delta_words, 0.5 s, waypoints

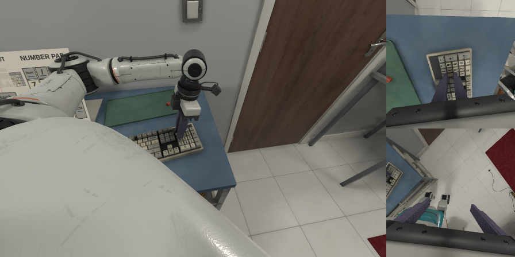R 311 72 -27, 0 100 0, 75 0 -66, 128. L -52 438 364, -21 97 -8, 31 -1 -95, 17. Base. Head 41 49. Camera 1337, 0 75 66, 100 0 0

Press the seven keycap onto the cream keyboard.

L left 1 tipaway 0 open 15 B500500500
